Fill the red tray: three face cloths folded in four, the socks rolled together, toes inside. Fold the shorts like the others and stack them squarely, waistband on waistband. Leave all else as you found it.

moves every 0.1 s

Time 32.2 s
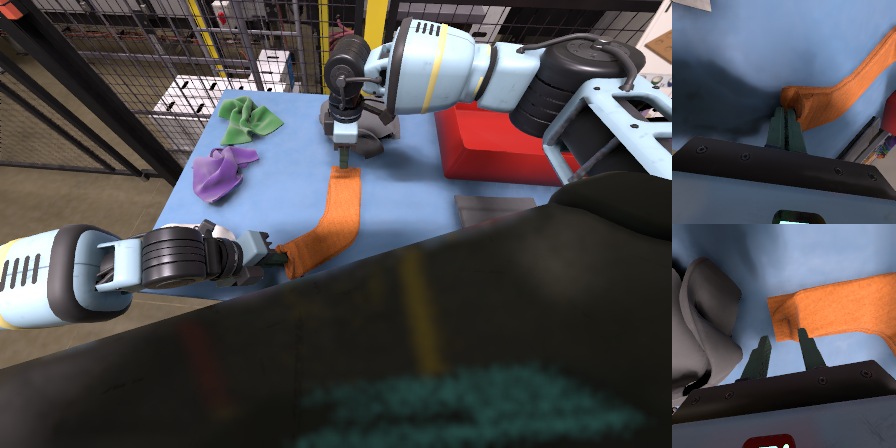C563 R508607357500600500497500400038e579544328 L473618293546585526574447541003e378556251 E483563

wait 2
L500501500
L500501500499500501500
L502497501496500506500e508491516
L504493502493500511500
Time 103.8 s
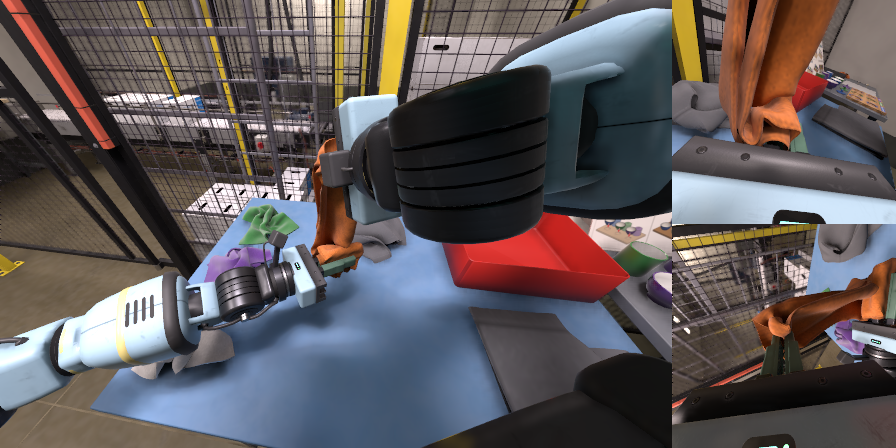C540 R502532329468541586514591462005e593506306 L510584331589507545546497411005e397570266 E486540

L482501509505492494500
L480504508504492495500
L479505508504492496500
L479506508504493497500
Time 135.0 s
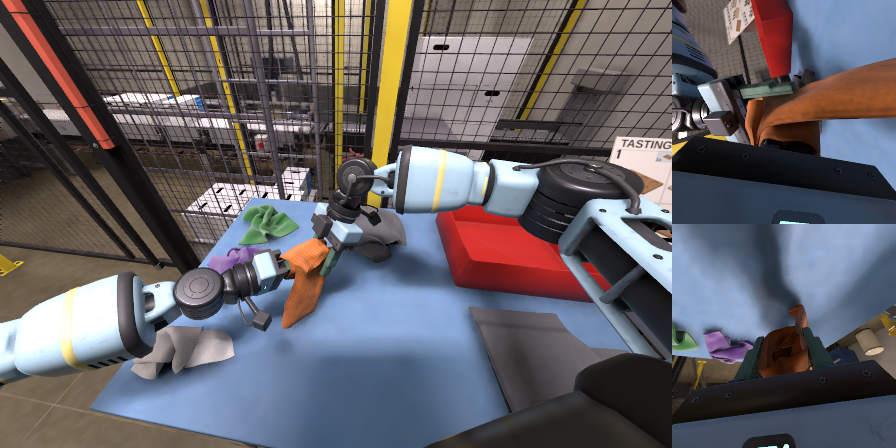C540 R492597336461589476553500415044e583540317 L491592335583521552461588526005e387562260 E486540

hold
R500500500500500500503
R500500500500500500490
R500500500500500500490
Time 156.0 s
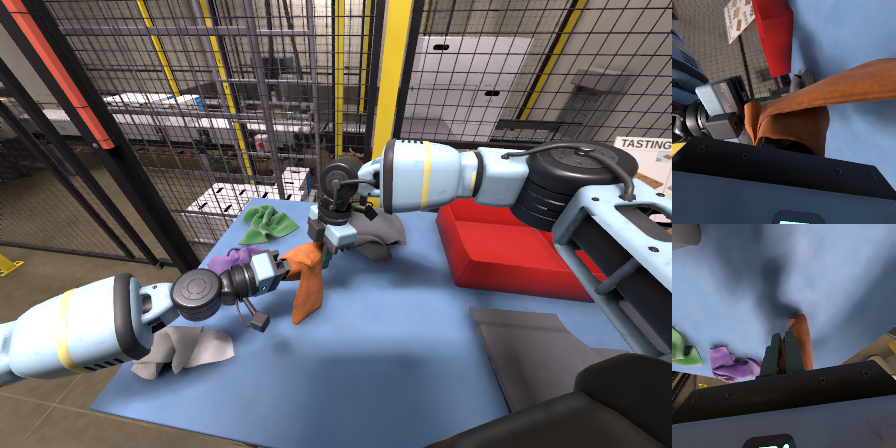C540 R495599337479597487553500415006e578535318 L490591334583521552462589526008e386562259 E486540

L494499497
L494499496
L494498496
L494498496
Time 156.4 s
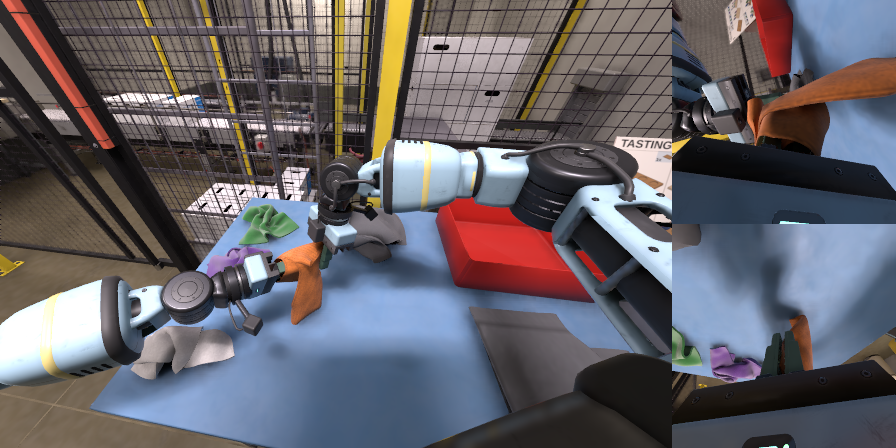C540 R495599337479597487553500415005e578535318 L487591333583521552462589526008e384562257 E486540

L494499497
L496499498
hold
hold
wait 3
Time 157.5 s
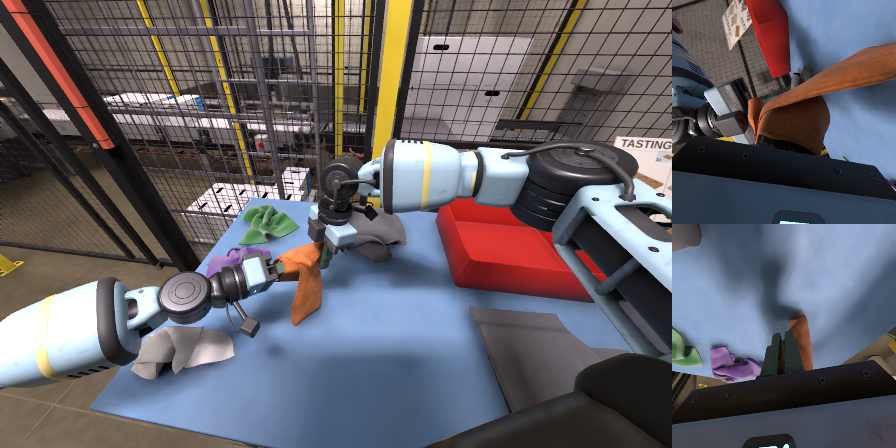C540 R495599337479597487553500415005e578535318 L487591332583521552457583535011e384562257 E486540

L503500503510502506500
L504501502510502506504
L504501502509502506500
L503500502508502505500
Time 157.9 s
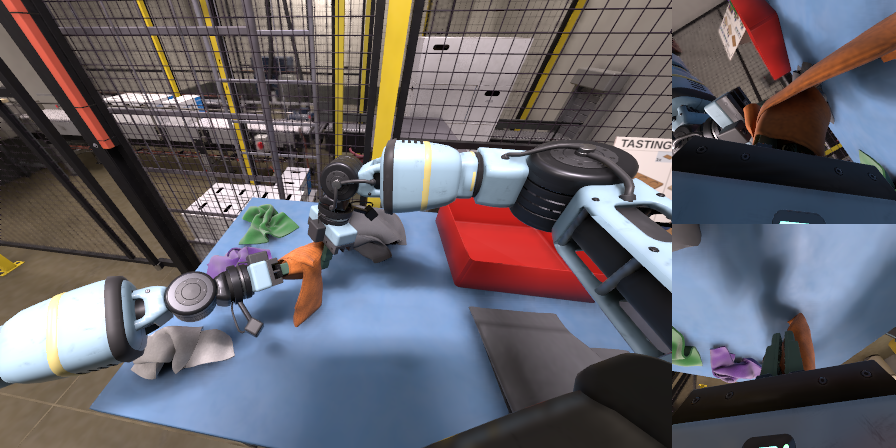C540 R495599337479597487553500415005e578535318 L489591333582521553451573548015e385562258 E486540

L502500501505502503500
hold
L498499499
L495499497
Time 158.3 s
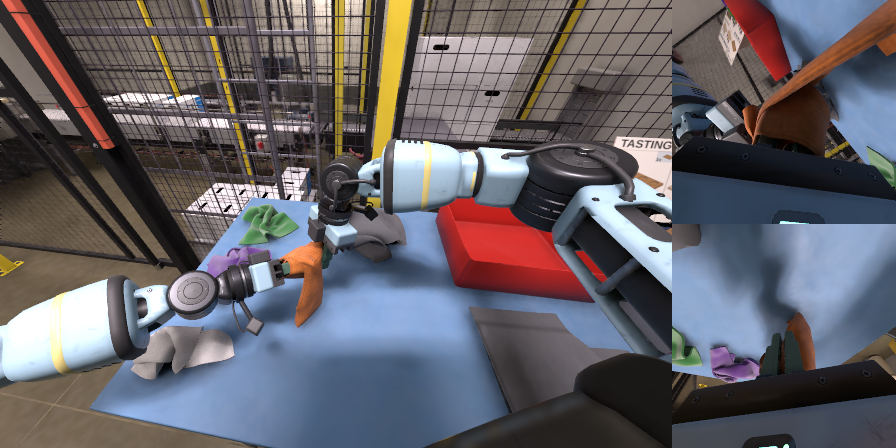C540 R495599337479597487553500415005e578535318 L489591334583521552450569552015e385562258 E486540

L494498496
L494498496
L494499497
L494499496
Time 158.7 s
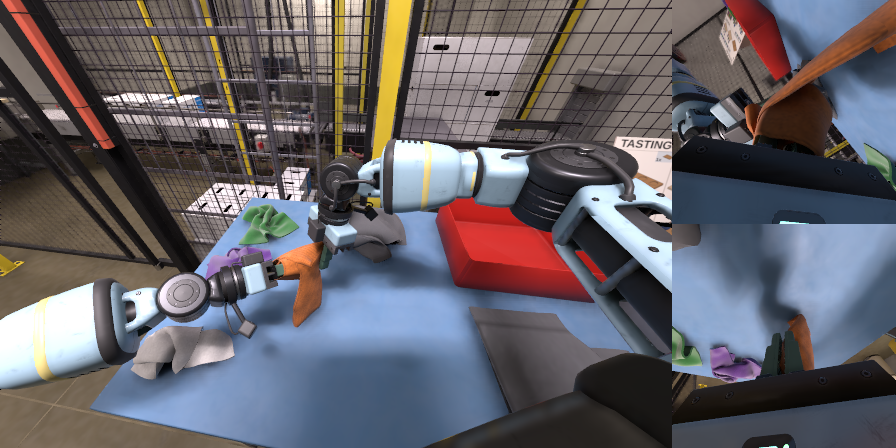C540 R495599337479597487553500415005e578535318 L486590332583521552450569552015e383562256 E486540

L494499496
L494498496
hold
hold
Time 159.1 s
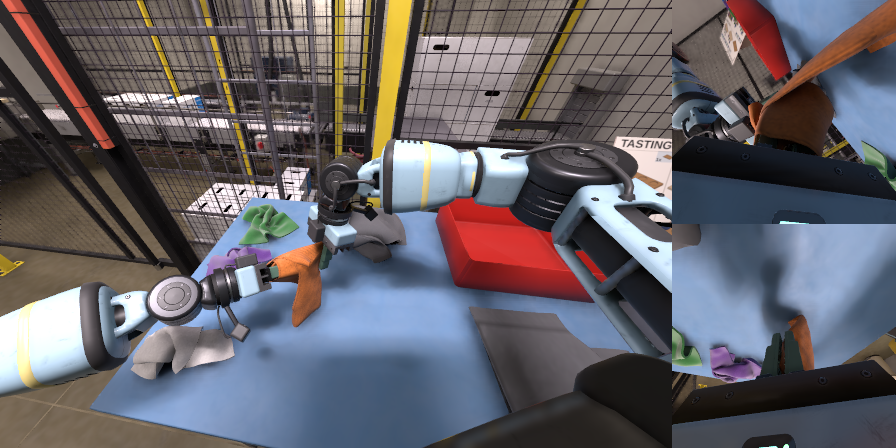C540 R495599337479597487553500415005e578535318 L484590330583521552450569552015e381562254 E486540

hold
hold
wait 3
L503501503
L507502505
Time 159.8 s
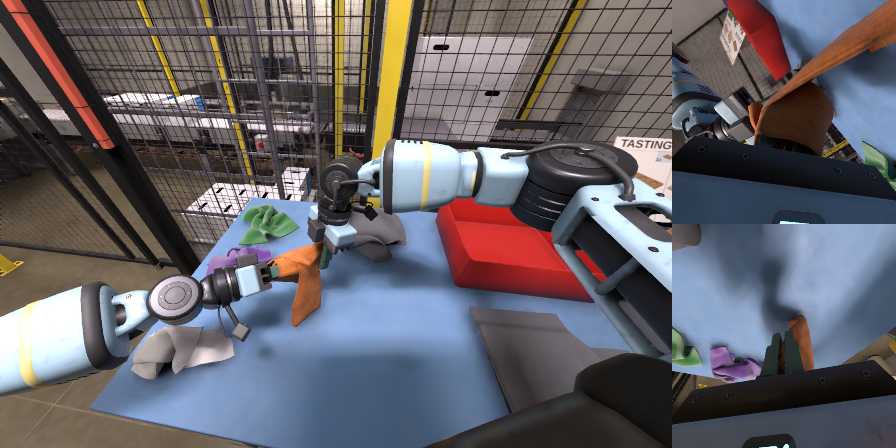C540 R495599337479597487553500415005e578535318 L485590331583521552450569552015e382562255 E486540

L510503506
L510502506500499500503
L510502506500500500503
L509502506
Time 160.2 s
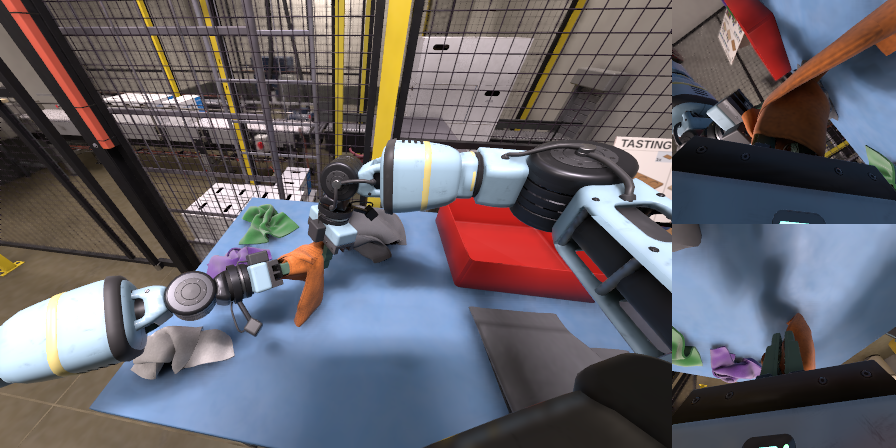C540 R495599337479597487553500415005e578535318 L489591334583521552450569552018e385562258 E486540

L510503506
L509502506500499500503
L506501503
L502500501500500500504
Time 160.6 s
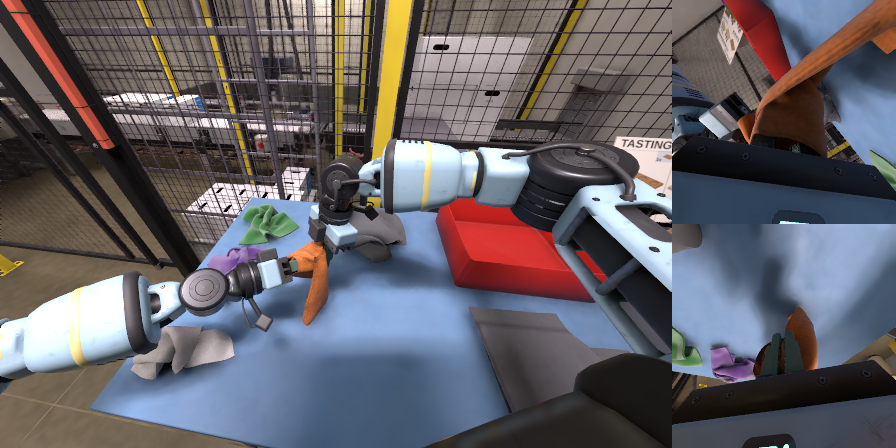C540 R495599338479597487553500415005e578535318 L492592336582521553450569552020e388562261 E486540

hold
L501500500500500500504
hold
hold
hold
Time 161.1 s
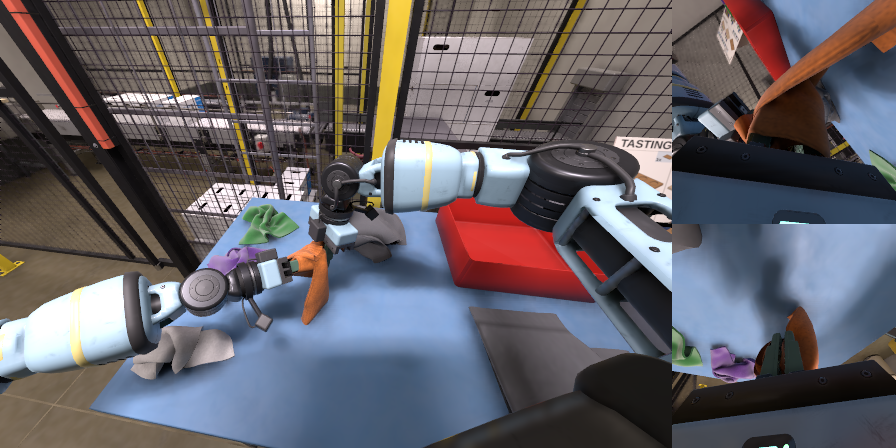C540 R495599338479597487553500415005e578535318 L492592336582521553449569551026e388563261 E486540

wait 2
L502500500500500500490
L502500500500500500490
L502500500500501500490
L501500500500500500494
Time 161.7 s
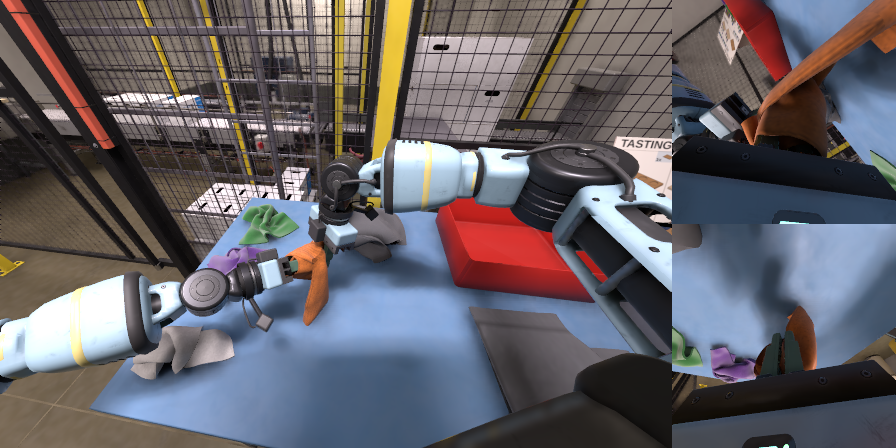C540 R495599338479597487553500415005e578535318 L492592336583521552450569552012e388563261 E486540

R499499499
hold
hold
hold
L497500499
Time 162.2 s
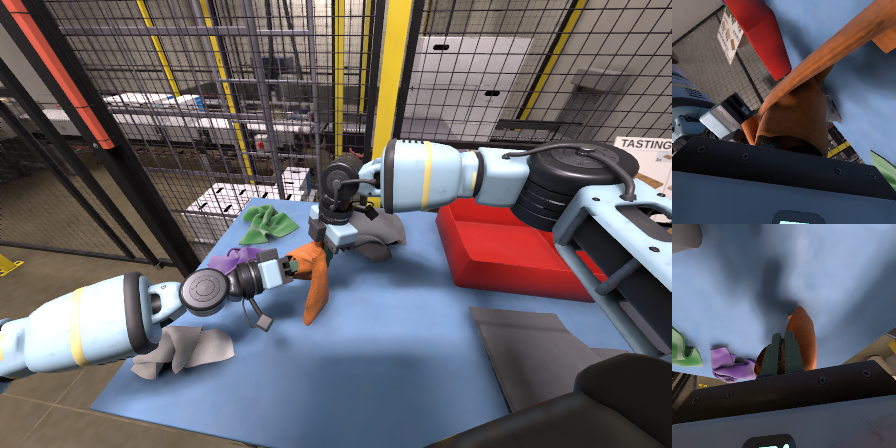C540 R495599338479597487553500415005e578535318 L492592336582521553450569552010e388562261 E486540

L494500497500500500504
L493499495
L493498495
L493498496500500500496
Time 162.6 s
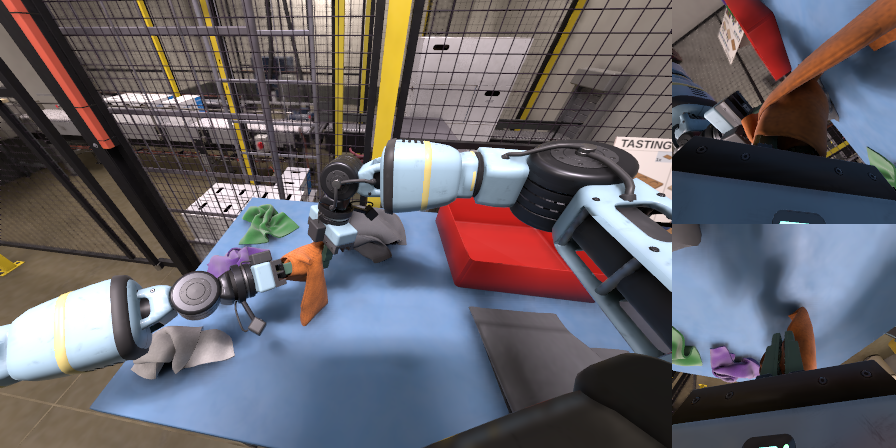C540 R495599337479597487553500415005e578534318 L489591334582521553450569552014e386562259 E486540

L493498496
L493498495
L493498496
hold
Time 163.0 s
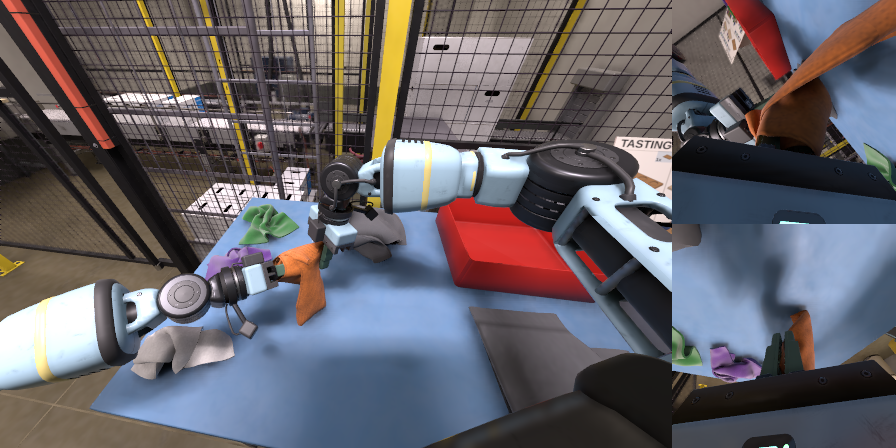C540 R495599337479597487553500415005e578534318 L486590332582521553450569552010e383562256 E486540

L499500499
L500500499500500500504
L500500500
L500500500500500500496
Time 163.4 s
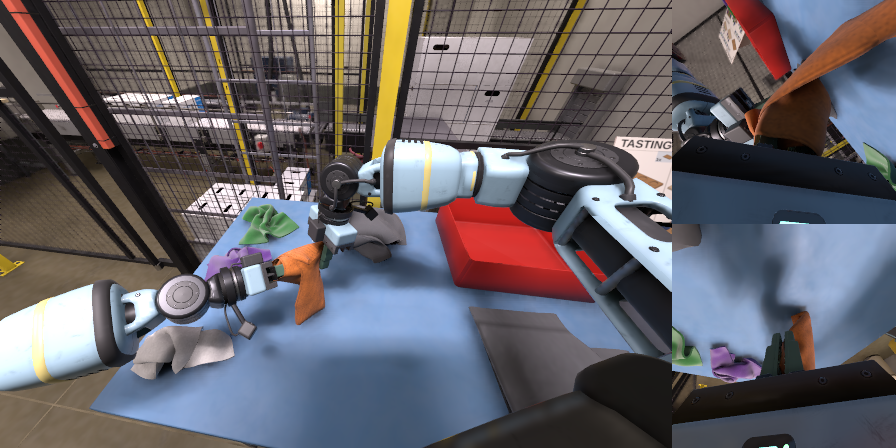C540 R495599337479597487553500415005e578534318 L486591332582521553450569552014e383562256 E486540

hold
hold
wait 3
R498498499499501505500e507500499 L501497500499502505504
R497496499498503510500 L502494500498503511500
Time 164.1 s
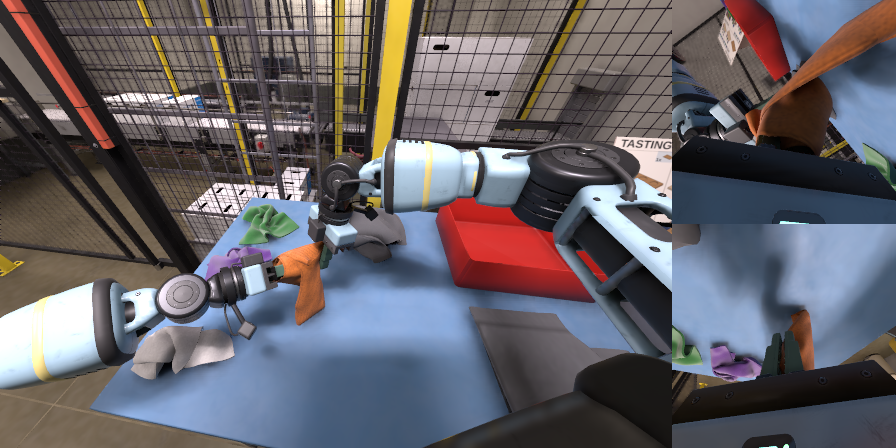C540 R494599337477596487553501415005e579535318 L487590332582523552448568552014e383558257 E486540

R497495499497503513500 L503492501497503513500
R497496499496503513500 L501494501496503513497
R497495499497503513500 L500494500497503513500
R496495499497503513500 L500493500497503513500
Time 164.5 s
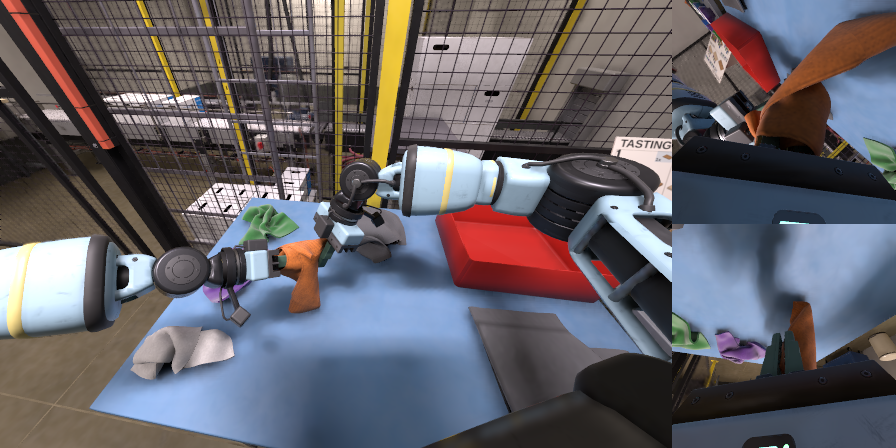C540 R493597337458589484548507413005e587539316 L487587332578541547438559552011e388534264 E486540

R497495499497503512500 L502493500497503513500
R497495499497504512500 L502493501497503513500
R497495499497503513500 L501493501497503512500
R497496499497503513500 L501493500497503512500
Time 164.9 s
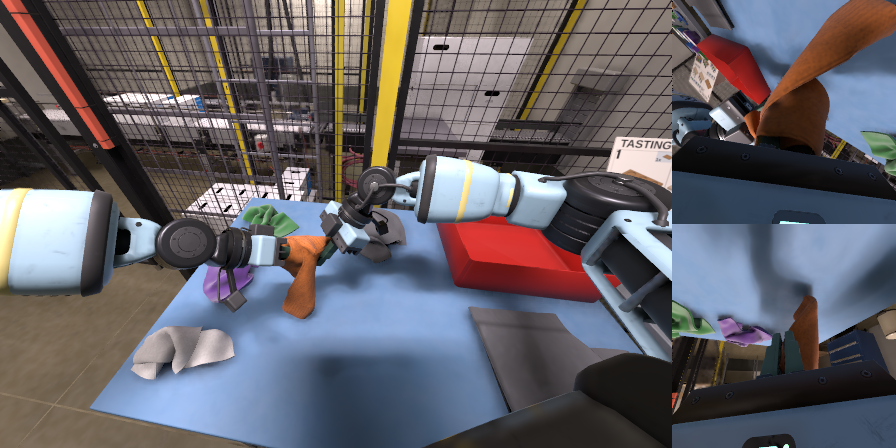C540 R491595336441579483542512410005e594544314 L487584332571557541430549552011e397515267 E486540

R496495499497503512500 L501494500497503513500
R496495499497503512500 L502493500497503513500
R497495499497503513500 L501493500497503513500
R497496499497504513500 L501493501497503513500
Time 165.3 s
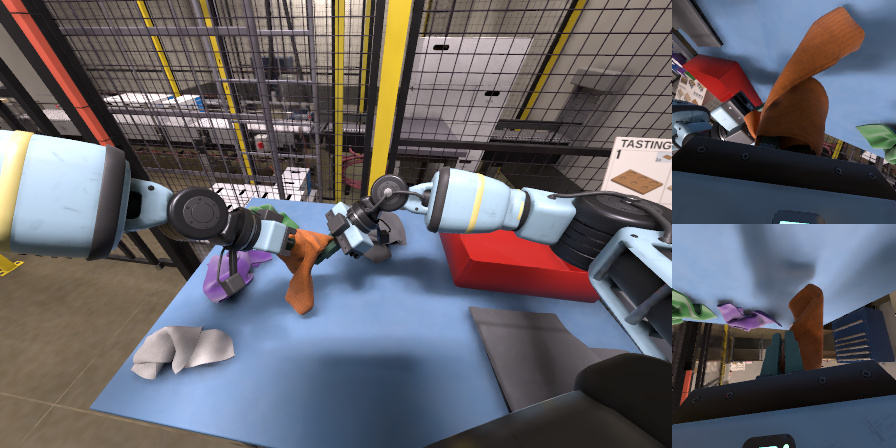C540 R490592336427566482535514408005e599551312 L488581333560572535424538553011e409500267 E486540

R496495499498504513500e511512493 L502493500497503512500
R496495499498503513500 L501493500497503512500
R497495499497503512500 L501493500497503513500
R497497498497503511500 L501495500497503512500
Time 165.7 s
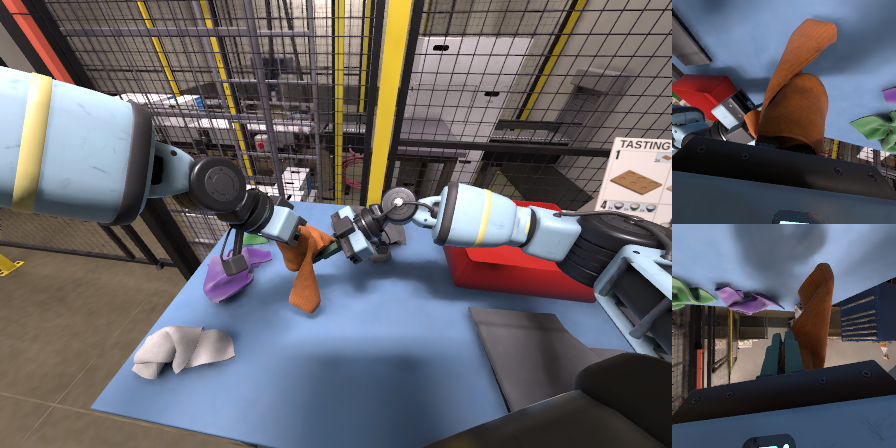C540 R488591336415550484528517405005e603557309 L488578333547583529421525555011e422491266 E486540

R498498499498502507500 L502496500498502507500
L500498500
R499499500500500501500 L498498500
L497496499
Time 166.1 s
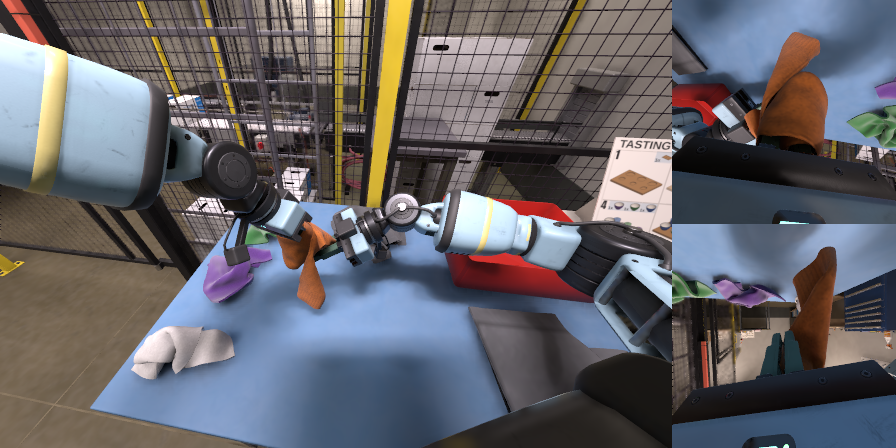C540 R488590335411544485525517405005e604560308 L488577333542587527420522556011e426489266 E486540

L498495498
L498495498
L498495498
L498495499
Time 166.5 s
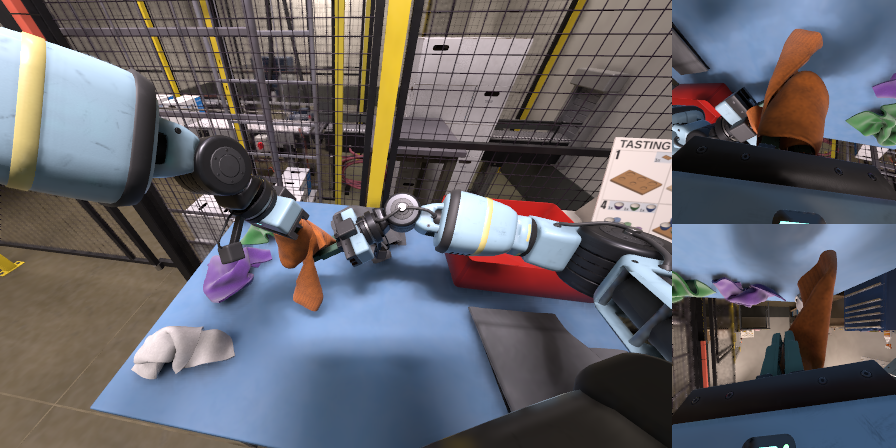C540 R488590335411544484525517405005e604561308 L487575332542587527420522556011e425487264 E486540

hold
hold
hold
hold
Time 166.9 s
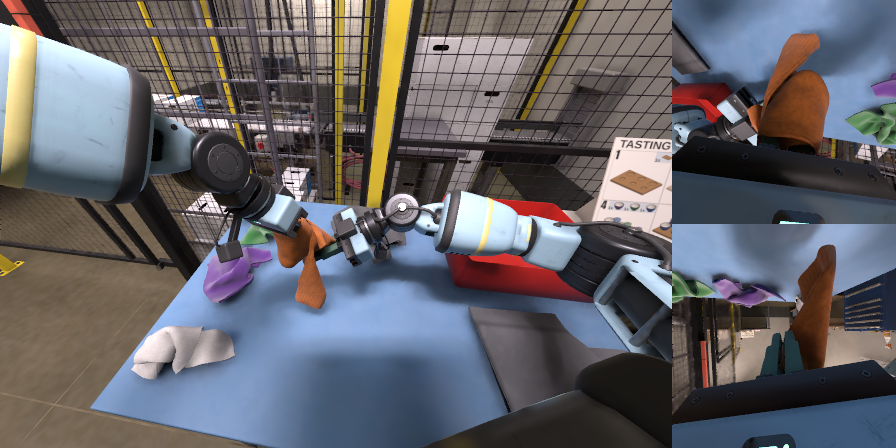C540 R488590335411544484525517405005e604560308 L487574332542587527420522556011e425487264 E486540

hold
hold
hold
hold
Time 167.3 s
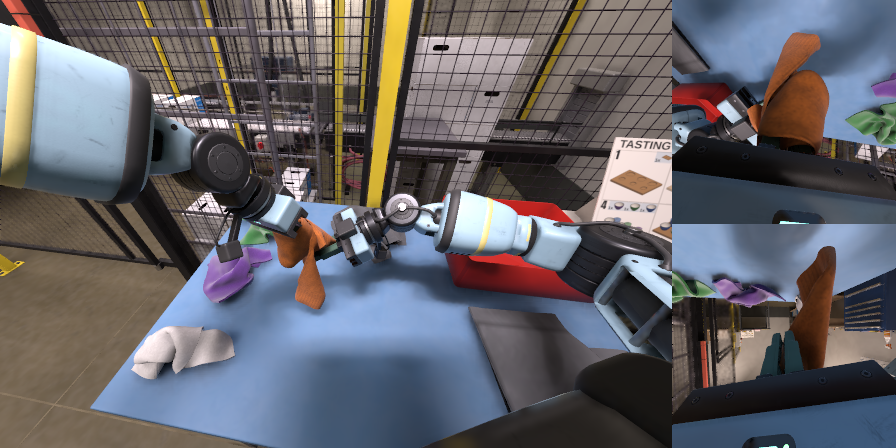C540 R488590335411544484525517405005e604560308 L487574332542587527420522556011e425487264 E486540

hold
hold
hold
hold
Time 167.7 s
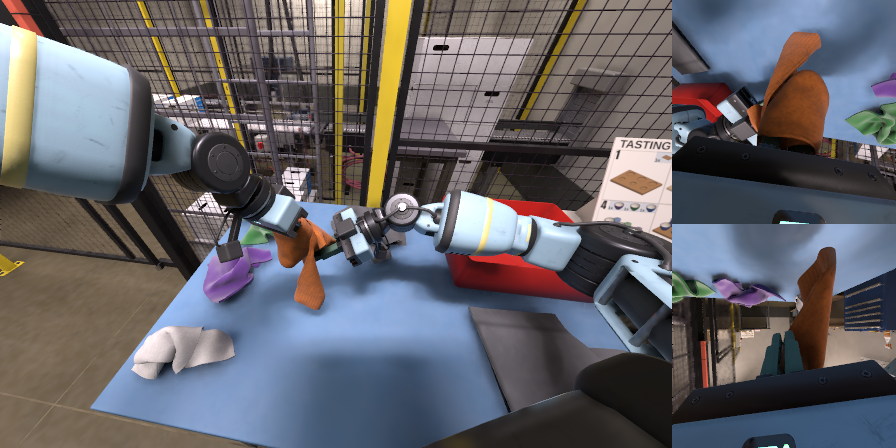C540 R488590335411544484525517405005e604560308 L487574332542587527420522556011e425487264 E486540

hold
hold
hold
hold
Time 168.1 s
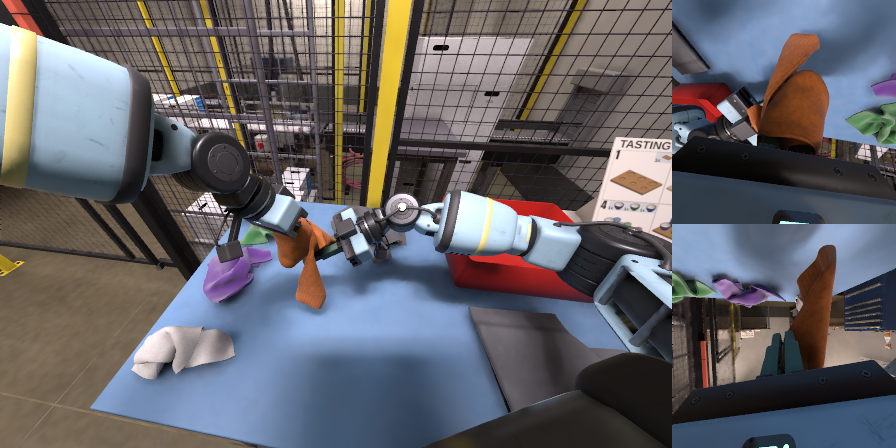C540 R488590335411544484525517405005e604560308 L487574332542587527420522556011e425487264 E486540

hold
hold
hold
hold
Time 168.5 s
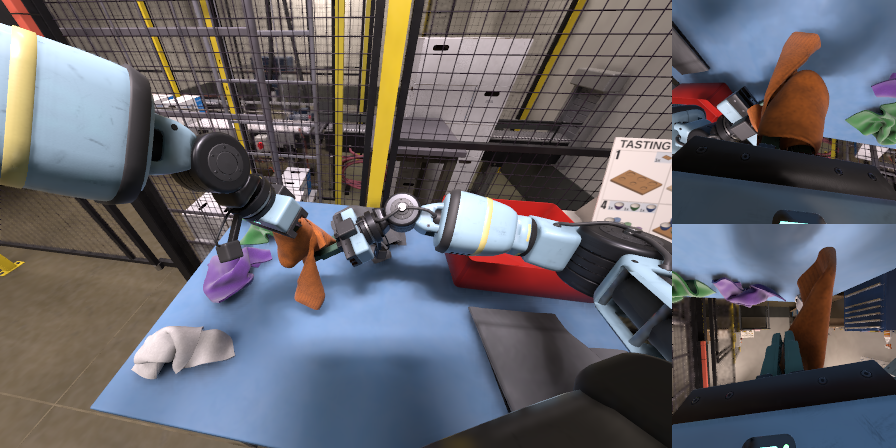C540 R488590335411544484525517405005e604560308 L487574332542587527420522556011e425487264 E486540

hold
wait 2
L499500500500500500504
hold
L500500500500500500506
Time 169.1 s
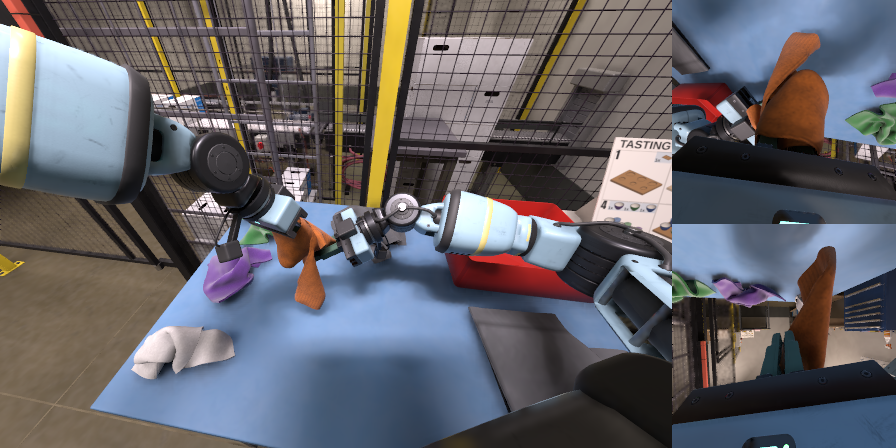C540 R488590335411544484525517405005e604560308 L487574332542587527420522556018e425487264 E486540

hold
L500499500
hold
hold
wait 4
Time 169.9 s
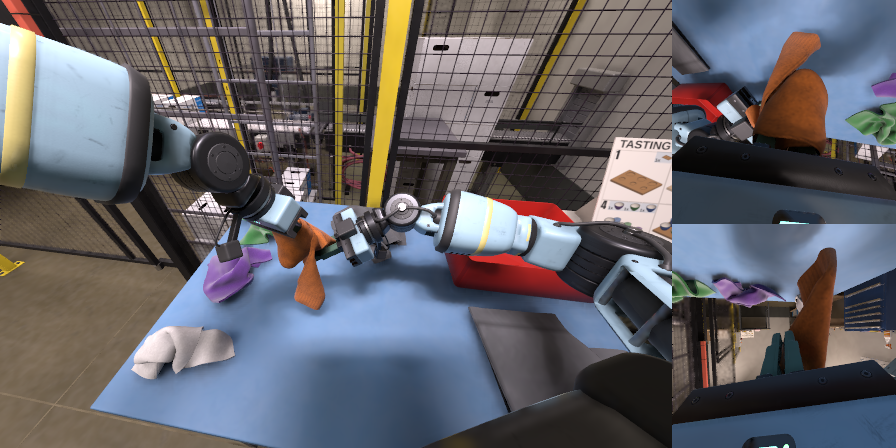C540 R488590335411544484525517405005e604560308 L487574332542587527420522557018e425487264 E486540

R502506499500502500500 L503510499500501500497
R503512497500504500500 L506520499500503500493
R504515496500504500500 L507525499500504500500
R504514495500504500500 L508524498501504500500
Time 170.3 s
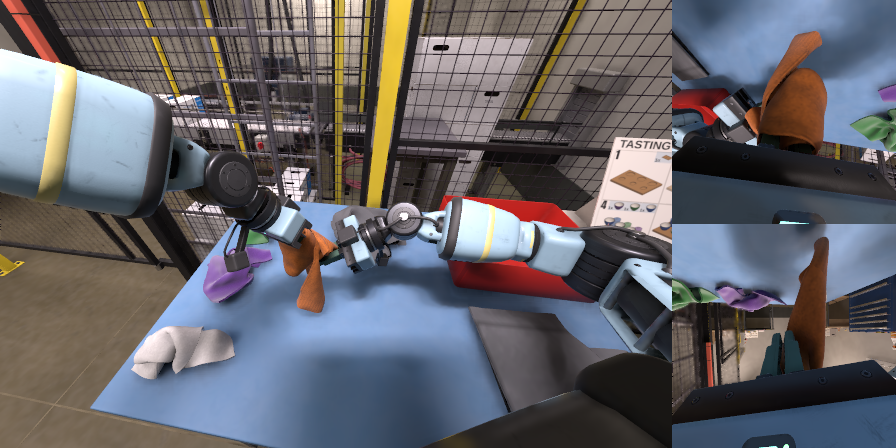C540 R489594334411544488521517404005e606562306 L489581332543587525423522559011e425491267 E486540

R506516490500504500500 L511523491500504500500
R510516484500504500500 L513522485500504500500
R512516482500504500500 L514521483500504500500
R512517482500504500500 L514522482500504500503
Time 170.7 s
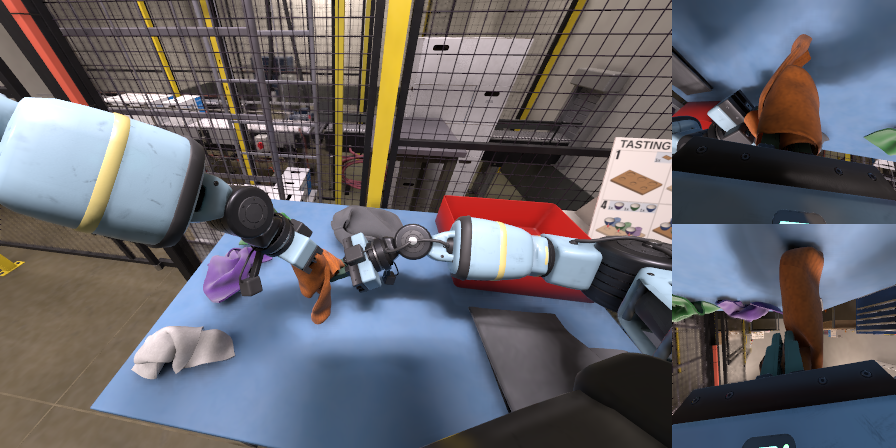C540 R493601328410544494515517403005e612563303 L494591327545587522426521564011e428495271 E486540

R512518481500503500500 L514522482500503500500
R512516482500503500500 L513521483500503500500
R511514484500503500500e511496493 L512518484500503500497
R509513485500503500500 L510515485500503500500
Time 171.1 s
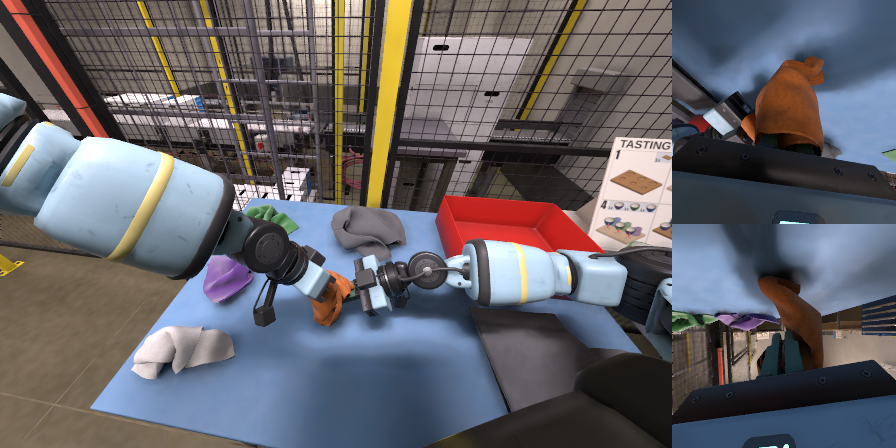C540 R498608320410544498510517402005e618563298 L500600319546587520430521568012e434497274 E486540

R508512486500503500500 L509513486500503500500
R509512487500503500500 L509513486500503500500
R509512487500503500500 L509512487500503500500
R508511487500502500500 L509512487
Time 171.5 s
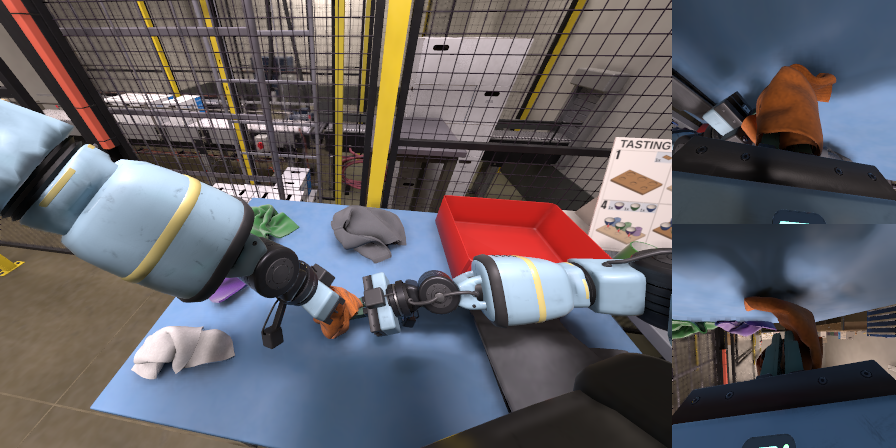C540 R502614314410544502506517402005e621561296 L504606313547586518433521571011e438498275 E486540

R505506492 L505507492500501500503
R502502498500501500500 L502502498
L500500500
R499500500 L500500500500500500497
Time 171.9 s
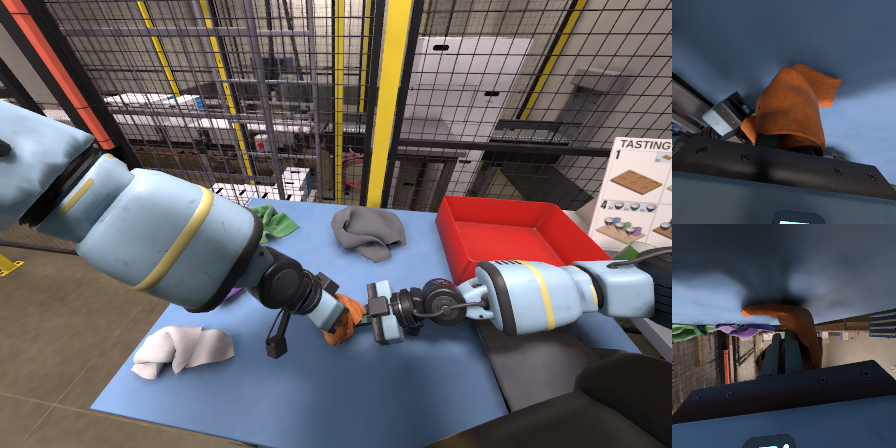C540 R503615312410544503505517402005e622560296 L505607311547586518434521572014e440499276 E486540

hold
hold
hold
E500507
E500527
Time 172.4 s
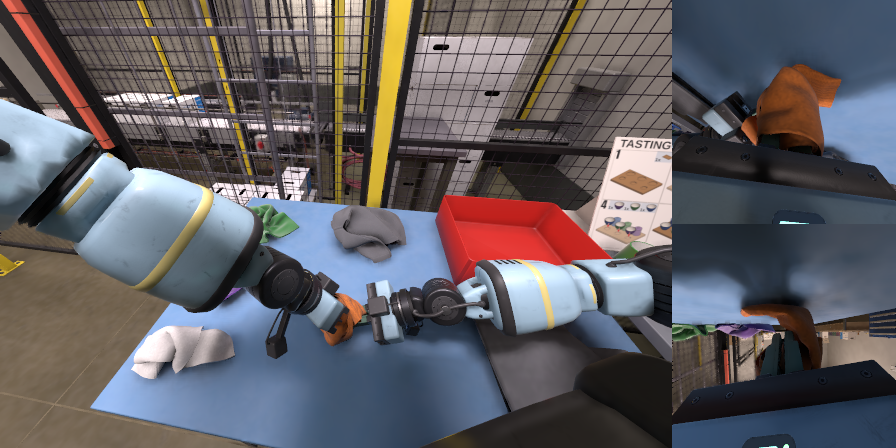C541 R503615312410544503505517402005e621560296 L505607311547587518434521572011e440499276 E486541

L500500500500500500503 E500548
E500557
E500545
hold
